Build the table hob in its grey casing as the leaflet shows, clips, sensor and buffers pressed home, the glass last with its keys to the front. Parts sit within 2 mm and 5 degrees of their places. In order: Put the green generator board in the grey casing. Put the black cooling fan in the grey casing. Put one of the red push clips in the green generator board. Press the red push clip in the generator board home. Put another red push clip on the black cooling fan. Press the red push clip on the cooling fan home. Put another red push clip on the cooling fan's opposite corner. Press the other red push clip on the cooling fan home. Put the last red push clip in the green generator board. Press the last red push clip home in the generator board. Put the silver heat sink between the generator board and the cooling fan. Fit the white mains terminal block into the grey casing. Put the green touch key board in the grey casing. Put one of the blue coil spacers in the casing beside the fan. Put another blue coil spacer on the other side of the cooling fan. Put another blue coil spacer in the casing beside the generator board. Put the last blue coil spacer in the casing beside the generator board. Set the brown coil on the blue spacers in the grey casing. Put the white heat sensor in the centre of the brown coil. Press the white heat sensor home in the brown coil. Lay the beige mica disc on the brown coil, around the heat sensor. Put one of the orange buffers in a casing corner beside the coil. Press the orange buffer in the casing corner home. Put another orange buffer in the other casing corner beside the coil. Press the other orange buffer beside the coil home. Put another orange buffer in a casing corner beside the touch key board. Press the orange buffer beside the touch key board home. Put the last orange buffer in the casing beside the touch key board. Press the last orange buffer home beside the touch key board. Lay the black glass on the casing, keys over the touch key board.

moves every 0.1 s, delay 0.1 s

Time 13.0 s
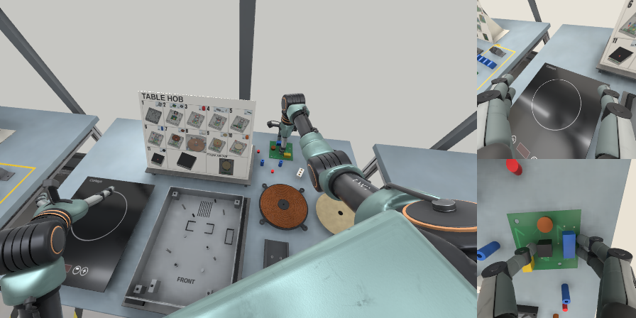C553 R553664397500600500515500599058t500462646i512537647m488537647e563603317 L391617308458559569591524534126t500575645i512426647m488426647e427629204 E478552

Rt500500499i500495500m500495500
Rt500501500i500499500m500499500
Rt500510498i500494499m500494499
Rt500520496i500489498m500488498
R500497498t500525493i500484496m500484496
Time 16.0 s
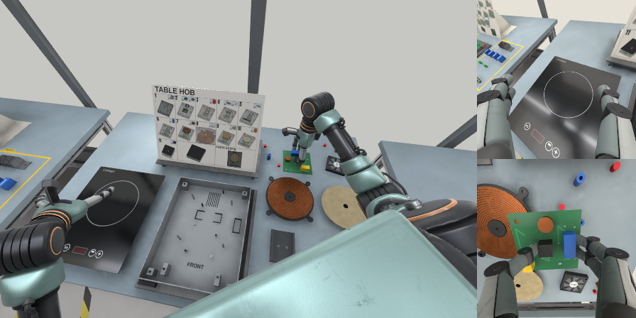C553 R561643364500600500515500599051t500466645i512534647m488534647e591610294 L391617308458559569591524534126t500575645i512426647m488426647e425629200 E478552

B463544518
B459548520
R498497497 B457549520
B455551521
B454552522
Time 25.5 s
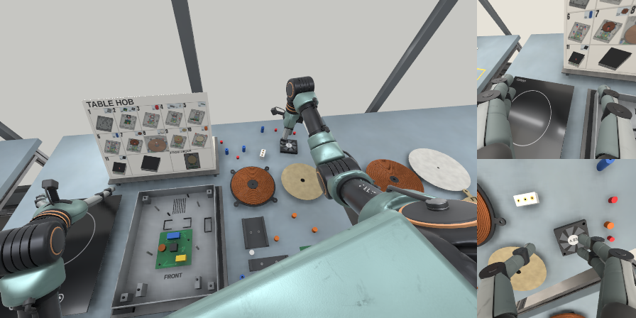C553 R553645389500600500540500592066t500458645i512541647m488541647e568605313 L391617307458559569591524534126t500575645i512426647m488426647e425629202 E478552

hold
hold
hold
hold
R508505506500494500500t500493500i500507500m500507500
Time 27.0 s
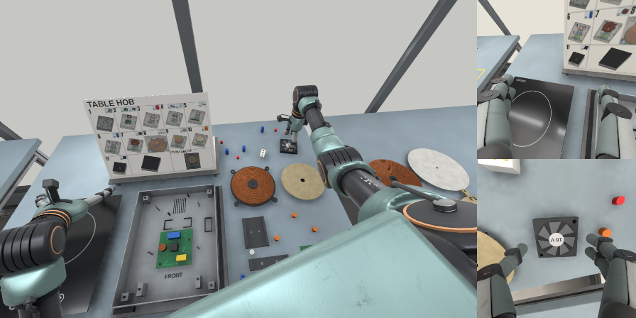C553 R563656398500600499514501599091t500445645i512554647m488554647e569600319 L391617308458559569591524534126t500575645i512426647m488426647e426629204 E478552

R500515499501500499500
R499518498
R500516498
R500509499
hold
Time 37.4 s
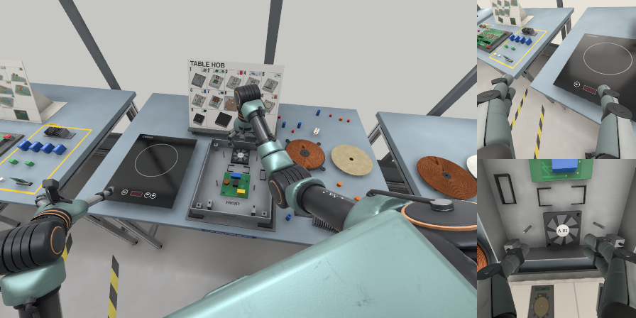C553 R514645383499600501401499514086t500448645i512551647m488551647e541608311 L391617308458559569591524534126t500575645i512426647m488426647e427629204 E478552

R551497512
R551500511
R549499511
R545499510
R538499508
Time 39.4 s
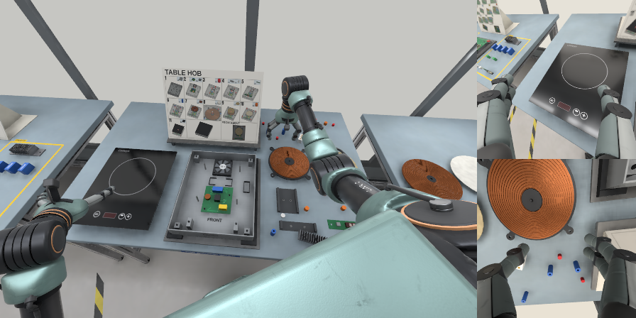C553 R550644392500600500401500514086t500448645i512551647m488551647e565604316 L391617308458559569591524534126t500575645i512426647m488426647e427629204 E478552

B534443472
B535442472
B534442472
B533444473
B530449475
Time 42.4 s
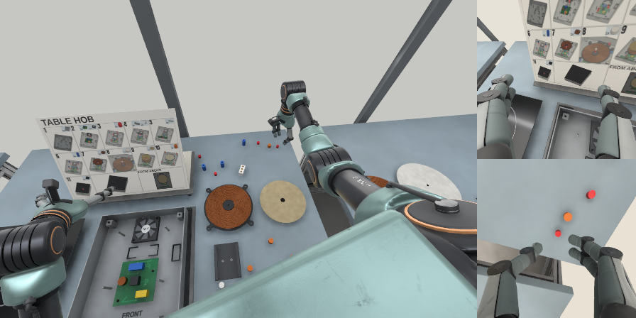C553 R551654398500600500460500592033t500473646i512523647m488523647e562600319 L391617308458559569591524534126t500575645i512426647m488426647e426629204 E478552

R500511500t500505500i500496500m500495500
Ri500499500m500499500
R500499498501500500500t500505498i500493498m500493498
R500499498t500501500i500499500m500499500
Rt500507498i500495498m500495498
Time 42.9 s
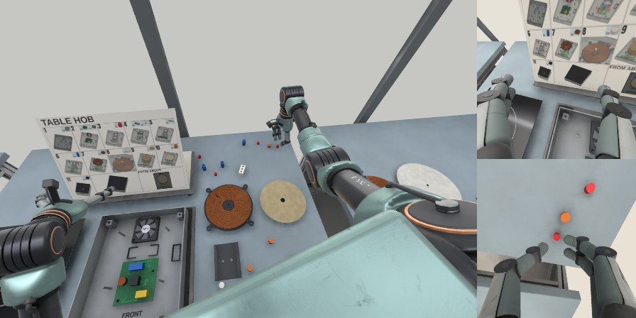C553 R551657398500600500464500593019t500481645i512517646m488517646e561601319 L391617308458559569591524534126t500575645i512426647m488426647e426629204 E478552

R500499499t500500501i500502501m500502501
R500506499
R501513500
R501516500
R501514500
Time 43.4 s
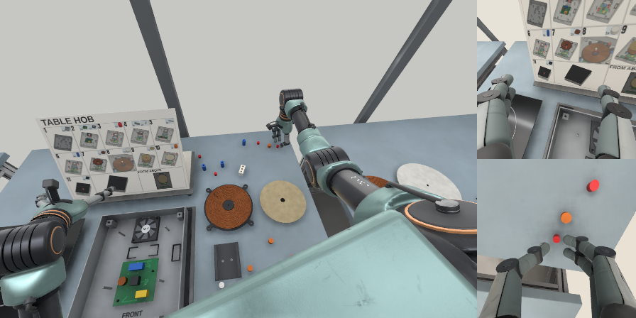C553 R551662399500600500463500593020t500481646i512518647m488518647e560600320 L391617308458559569591524534126t500575645i512426647m488426647e426629204 E478552

R501508499
R500502499
hold
hold
Rt500504500i500495500m500495500
Rt500505500m500494500
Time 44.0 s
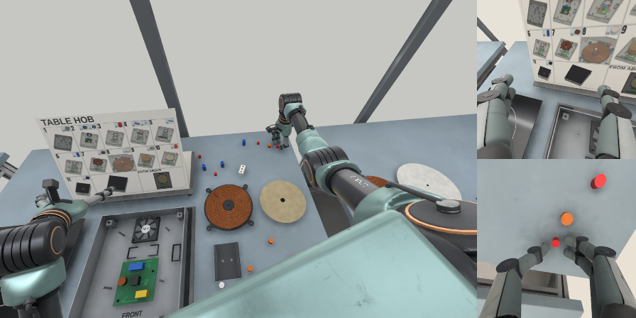C553 R551664399500600500463500593020t500481646i512519647m488518647e560600320 L391617308458559569591524534126t500575645i512426647m488426647e427629204 E478552

Rt500505500i500494500
Rt500505500i500494500m500494500
Rt500505500i500494500m500494500
Rt500505500i500494500m500494500
Rt500500499i500499499m500494499
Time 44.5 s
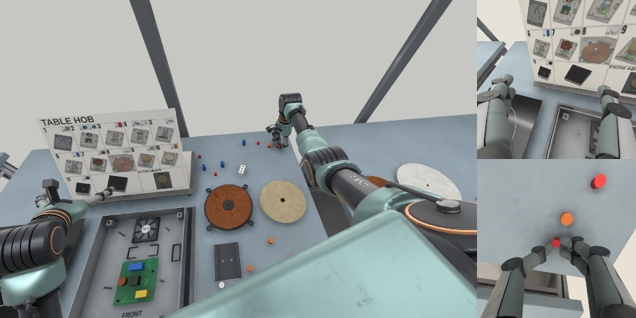C553 R551664399500600500463500593006t500487646i512512648m488510647e560600320 L391617308458559569591524534126t500575645i512426647m488426647e426629204 E478552

Rt500503498i500496498m500498499
R500497499t500505497i500494497m500498498
R500490499
R501481499
R501472497t500504499
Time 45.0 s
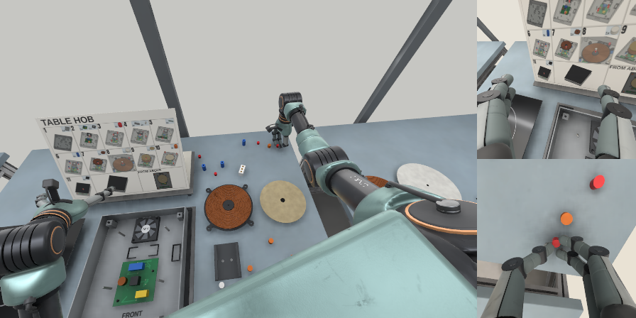C553 R551662399500600500463500593003t500488645i512512647m488505645e561600319 L391617308458559569591524534126t500575645i512426647m488426647e427629204 E478552

R500467495
R498467490
R497472486
R497479485
R498485487
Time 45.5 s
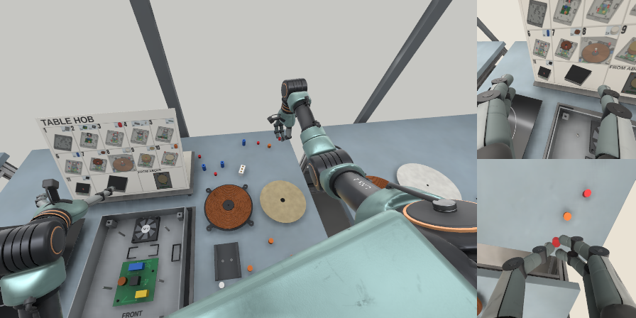C553 R550646395500600501463500593003t500488645i512512647m488505645e564603317 L391617308458559569591524534126t500575645i512426647m488426647e427629204 E478552

R499492492
hold
hold
hold
hold
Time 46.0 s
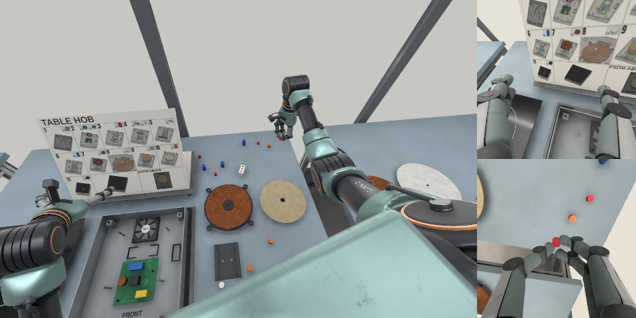C553 R550644392500600500464500593003t500488645i512512647m488505645e565604316 L391617308458559569591524534126t500575645i512426647m488426647e426629204 E478552

B498503502
B494508505
B490514508
B485520512
B481526515
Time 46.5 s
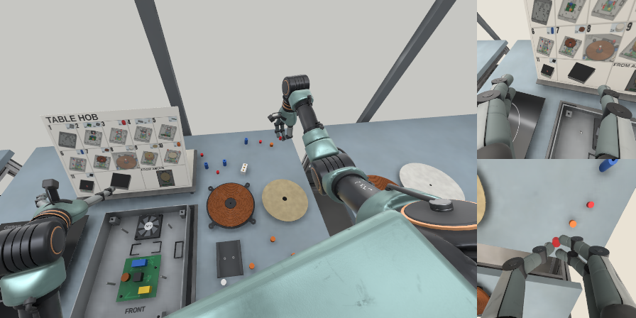C553 R550644392500600500463500593003t500488645i512512647m488505645e563604314 L391617308458559569591524534126t500575645i512426647m488426647e425629200 E478552

B477531518
B474536521
B470540524
B467544527
B464548529
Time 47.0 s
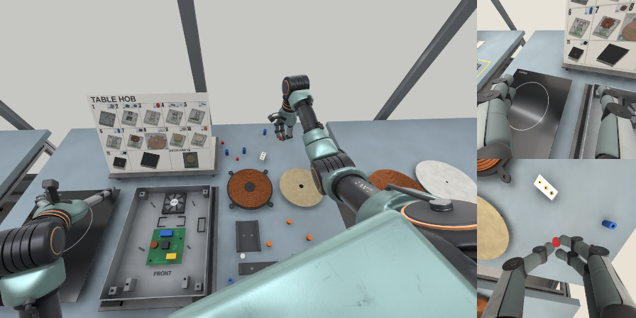C553 R550644392500600500463500593003t500488645i512512647m488505645e562604313 L391617308458559569591524534126t500575645i512426647m488426647e425629199 E478552

B461552531
B460553532
B458555534
B457557534
B457557534
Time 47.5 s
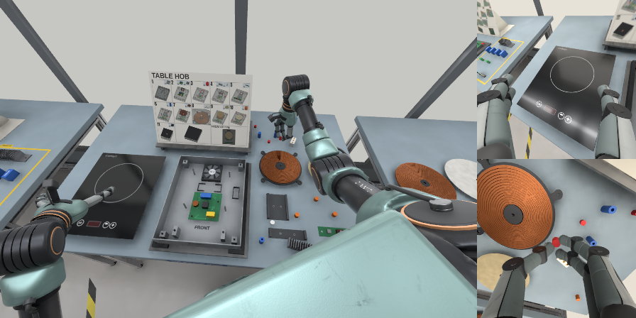C553 R550644392500600500463500593003t500488645i512512647m488505645e562604313 L391617308458559569591524534126t500575645i512426647m488426647e425629199 E478552

B456557535
B456558535
B457556534
B459554533
B460553532
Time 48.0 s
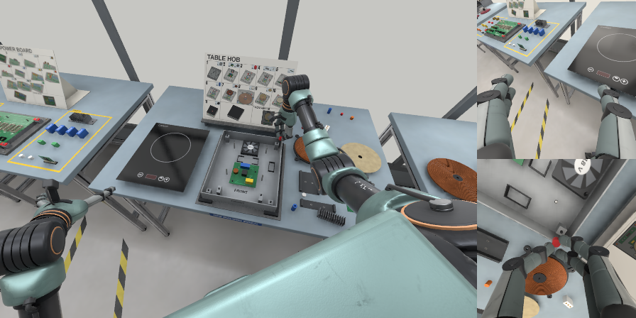C553 R550644392500600500463500593003t500488645i512512647m488505645e562604314 L391617308458559569591524534126t500575645i512426647m488426647e425629200 E478552

B463550530
B464548529
B467543526
B470540524
B474536522
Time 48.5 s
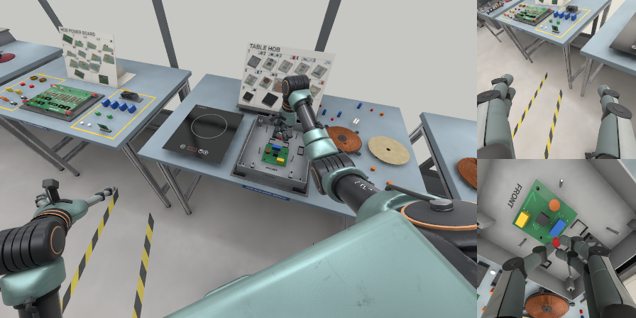C553 R550644392500600500463500593003t500488645i512512647m488505645e563604315 L391617308458559569591524534126t500575645i512426647m488426647e426629201 E478552

B478530518
B481525515
R502501501500499501500 B486519511
R502500500 B491513508
B495507505
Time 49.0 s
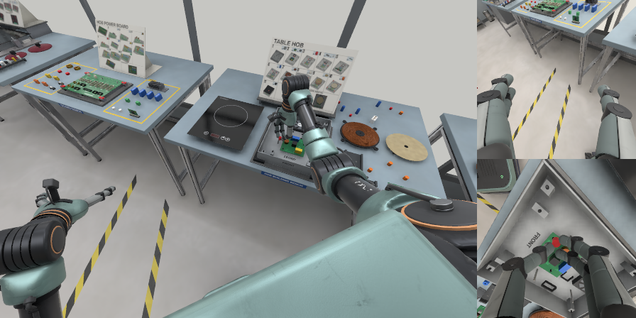C552 R550643393500600500463500593003t500488645i512512647m488505645e565604317 L391617309458559569591524534126t500575645i512426647m488426647e427629204 E478552

hold
hold
hold
hold
hold
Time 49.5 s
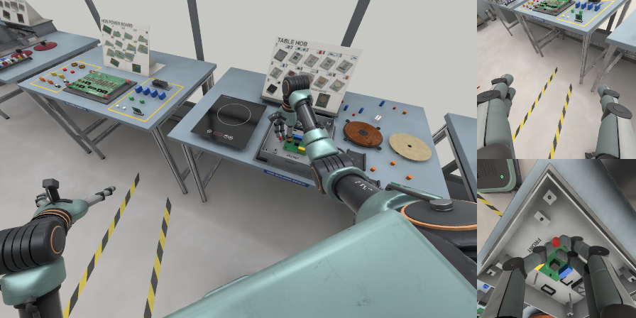C553 R550644392500600500463500593003t500488645i512512647m488505645e565604316 L391617308458559569591524534126t500575645i512426647m488426647e426629203 E478552

hold
hold
hold
R505499501500487500500
R510499502500475500500
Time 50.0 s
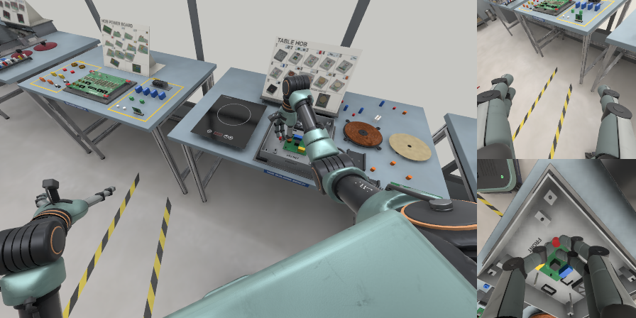C553 R550644392500600500460500592003t500488645i512512647m488505645e566604316 L391617308458559569591524534126t500575645i512426647m488426647e426629204 E478552

R512499502500470500500
R512500501500470500500
R512502502500469500500
R511506502500471500500
R509515501501478499500
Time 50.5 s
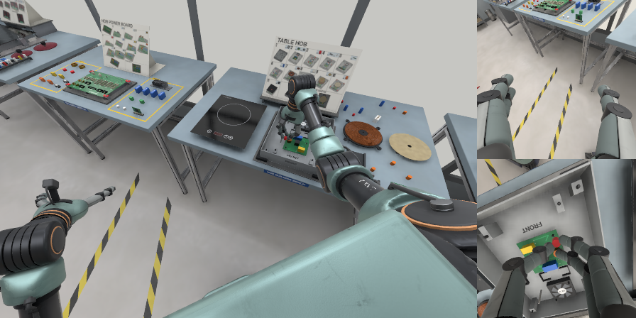C553 R556645394500600500417500556003t500488645i512512647m488505645e569602317 L391617308458559569591524534126t500575645i512426647m488426647e426629204 E478552

R506523500501485499500
R502522499500492500500
R501517499
R500510499
hold
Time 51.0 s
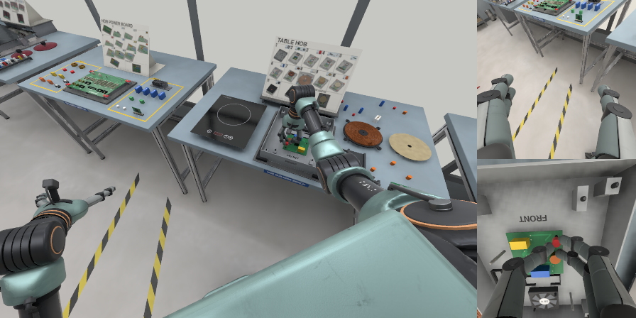C553 R559656395500600500408500539003t500488645i512512647m488505645e569603316 L391617308458559569591524534126t500575645i512426647m488426647e426629204 E478552

hold
hold
R500502499
R500505500
R500505500
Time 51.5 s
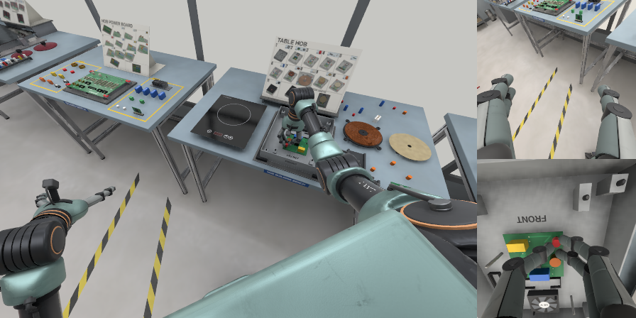C553 R559657395500600500408500539003t500488645i512512647m488505645e568603316 L391617308458559569591524534126t500575645i512426647m488426647e426629204 E478552

R500505499
R500505499
R500504498
R500502499
hold
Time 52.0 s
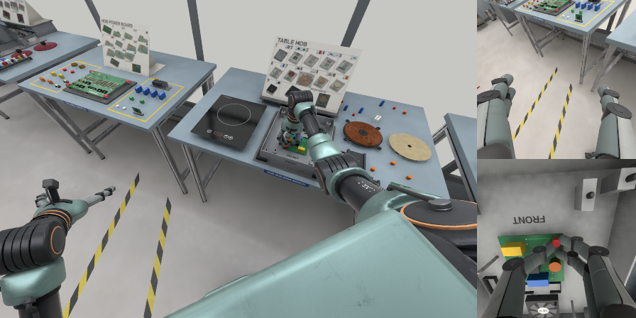C553 R559660395500600500408500539003t500488645i512512647m488505645e568604316 L391617308458559569591524534126t500575645i512426647m488426647e426629204 E478552

hold
hold
Rt500502500i500497499
Rt500501500i500499500
Rt500499500i500502500m500502500
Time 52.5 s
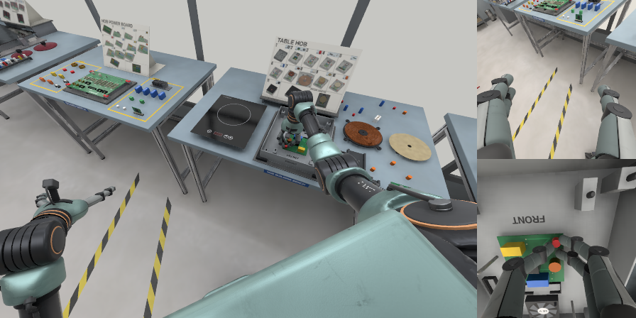C553 R559660395500600500408500539004t500488646i512512647m488505645e568604316 L391617308458559569591524534126t500575645i512426647m488426647e426629204 E478552

Rt500497499i500503500m500503500
Rt500496499i500504499m500505500
Rt500496500i500504500
Rt500498500i500502500m500505501
Rm500505501
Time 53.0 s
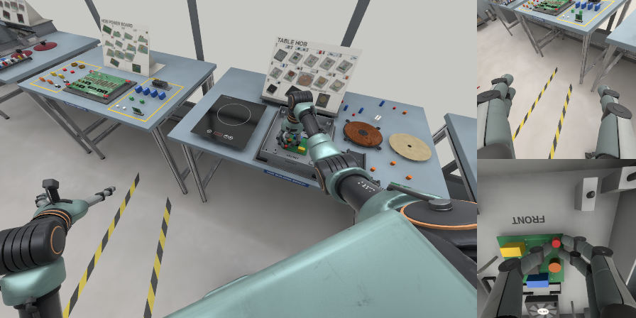C553 R559660395500600500408500539012t500484645i512516647m488510645e568604316 L391617308458559569591524534126t500575645i512426647m488426647e426629204 E478552

R500496498m500505501
R500493498
R500490499i500499500
R500489499
R498491499
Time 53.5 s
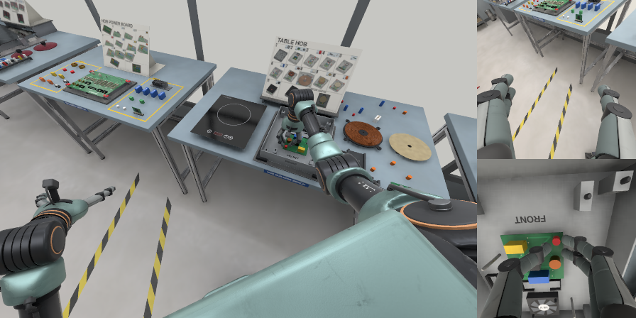C553 R559657395500600500408500539014t500484645i512516647m488515646e568603316 L391617308458559569591524534126t500575645i512426647m488426647e426629204 E478552

R494495499
R490497500
R488498500
R491498499
hold
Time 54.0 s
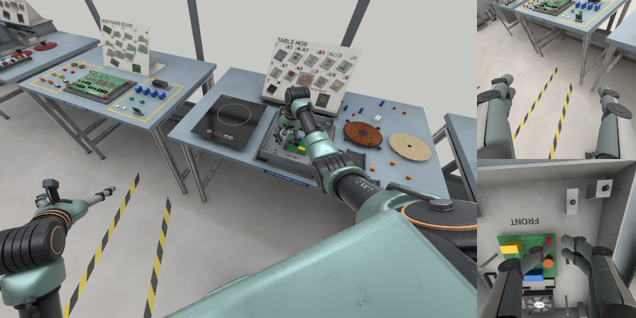C553 R554655395500600500408500540014t500484645i512515647m488515646e566603316 L391617308458559569591524534126t500575645i512426647m488426647e427629204 E478552

hold
hold
R500501499
R500504499
R499505499
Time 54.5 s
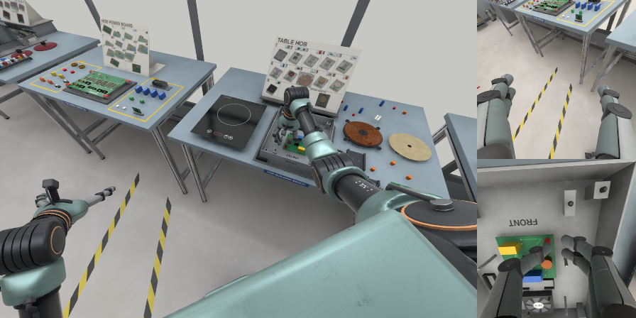C553 R554656395500600500408500540014t500484645i512515647m488515646e565604316 L391617308458559569591524534126t500575645i512426647m488426647e426629204 E478552

R500505499
R500505499
R500507499t500499501
R499509499
R499511499
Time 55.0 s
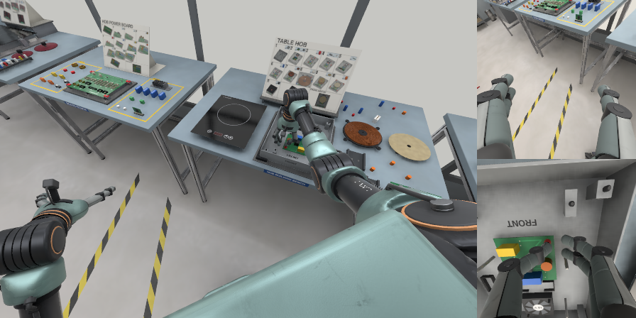C552 R554658396501600500408500540014t500484644i512515647m488515646e565603318 L391617309458559569591524534126t500575645i512426647m488426647e427629205 E478552

R500511499t500498502
hold
R500506499
R500501499
R500496499t500498502
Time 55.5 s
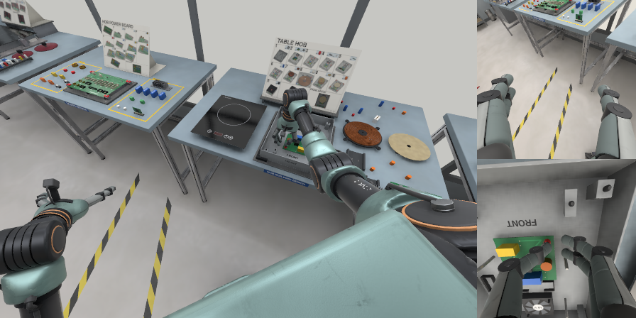C553 R554657396501600500408501540015t500483645i512515647m488515646e564603317 L391617309458559569591524534126t500575645i512426647m488426647e427629205 E478552

R501493498
R501493498
Rt500501499
R500497498
hold
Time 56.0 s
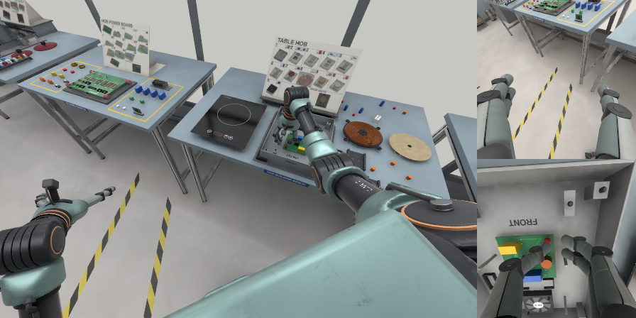C553 R554655395500600500408500539015t500483646i512515647m488515646e565603317 L391617308458559569591524534126t500575645i512426647m488426647e426629204 E478552

R500500499
R500502499
R500504499
R500505499
R499506499
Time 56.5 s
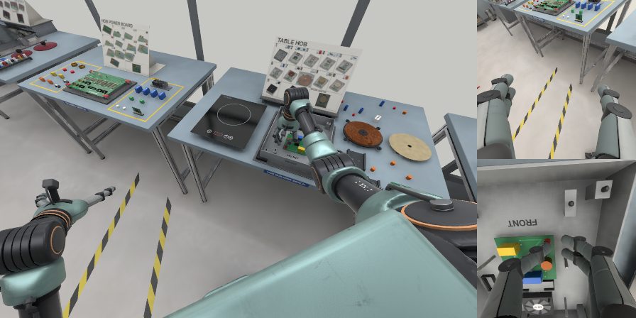C553 R554657395500600500408500540015t500483646i512515647m488515646e565604316 L391617308458559569591524534126t500575645i512426647m488426647e426629204 E478552

R499506499
R499509499
R499512499
R499514499
R499514499
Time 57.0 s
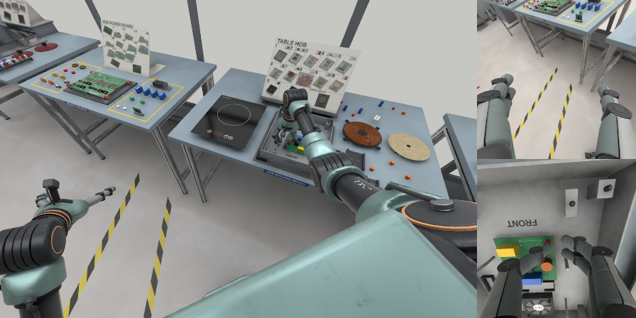C552 R554658397501600500408501540014t500484644i512515647m488515646e564603318 L391617309458559569591524534126t500575645i512426647m488426647e427629206 E478552

R499513499
R499508499t500499502
R499502499
R499496499t500499502
R500492498
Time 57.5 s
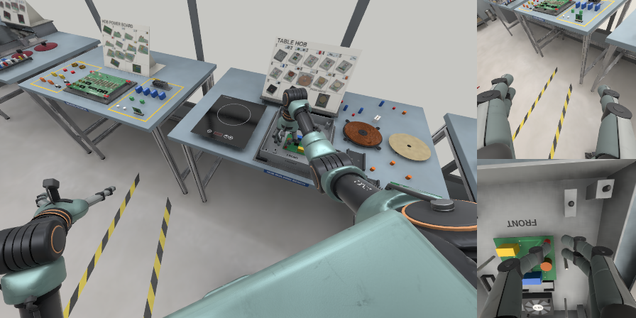C553 R554657395501600500408501540016t500482646i512515647m488515646e564603317 L391617309458559569591524534126t500575645i512426647m488426647e426629204 E478552

R501492498
Rt500501500
Rt500501499
hold
hold
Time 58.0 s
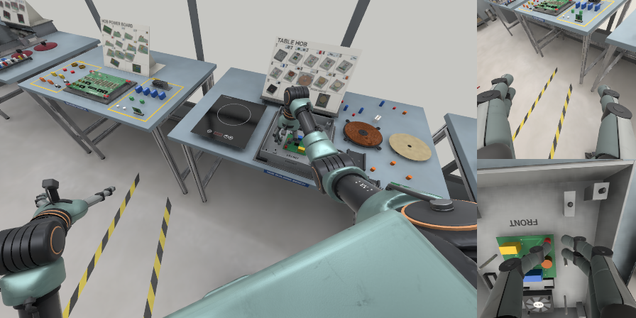C553 R554655395500600500408500540014t500484646i512515647m488515646e565603317 L391617308458559569591524534126t500575645i512426647m488426647e426629204 E478552

hold
hold
hold
R500499499
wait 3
R500501499
R500504499
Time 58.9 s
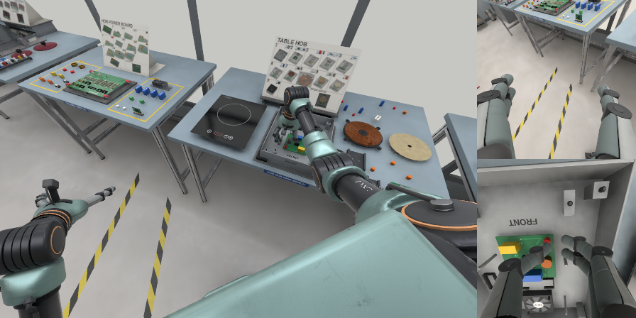C553 R554655395500600500408500540014t500484645i512515647m488515646e565603316 L391617308458559569591524534126t500575645i512426647m488426647e426629204 E478552

R499505499
R499505499
R500505499
R500507499
R500510499
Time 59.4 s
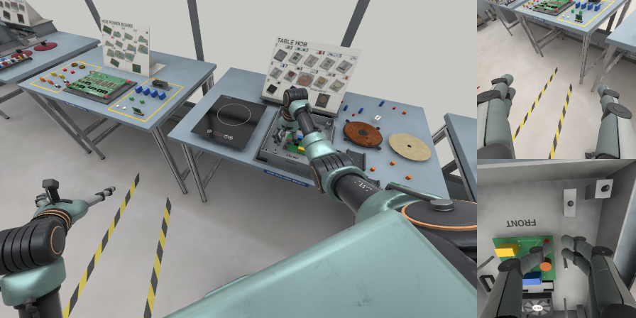C553 R554658396500600500408500540014t500484645i512515647m488515646e565603317 L391617308458559569591524534126t500575645i512426647m488426647e427629204 E478552

R500512499t500499501
R500514499
R499516500t500498502
R499517500t500497503
R499515500
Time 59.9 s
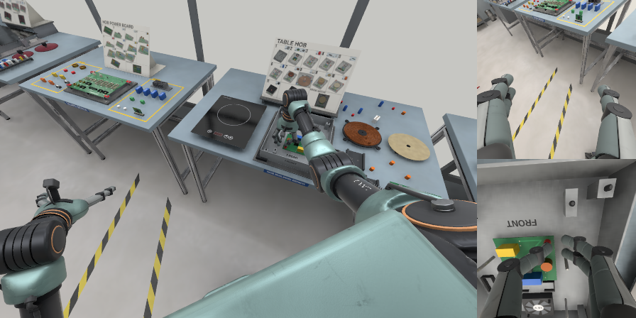C552 R554658397501600500408501540013t500485644i512515647m488515646e564603319 L391617309458559569591524534126t500575645i512426647m488426647e427629206 E478552

R499510500
R499504500t500496504
R500498499t500497503
R501493499
R502493498
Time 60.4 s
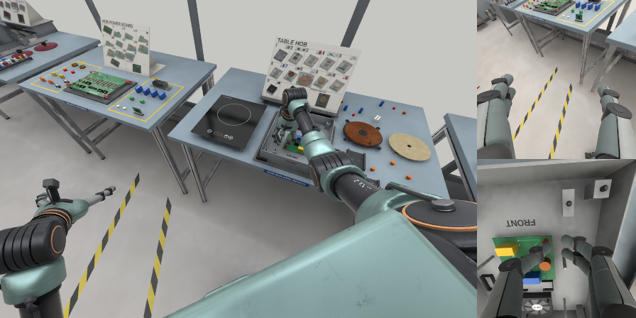C553 R553657396501600499408501540016t500482647i512515647m488515646e564603317 L391617309458559569591524534126t500575645i512426647m488426647e427629204 E478552

Rt500501499
Rt500502498
hold
Rt500499499i500502500m500503501
R504499499
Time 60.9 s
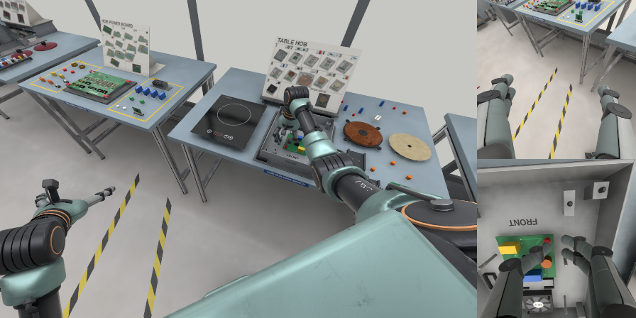C553 R554655395500600500408500540015t500483646i512515647m488515646e565603317 L391617308458559569591524534126t500575645i512426647m488426647e426629204 E478552

R509499499
R511500498m500501500
R510500498
R506502498
R502504499
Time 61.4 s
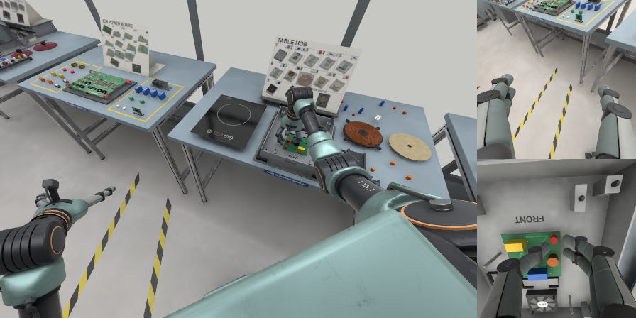C553 R558656395500600500408500540019t500481646i512517647m488518647e568603316 L391617308458559569591524534126t500575645i512426647m488426647e426629204 E478552

R500506499
R500505499
R500505498
R500505498
hold
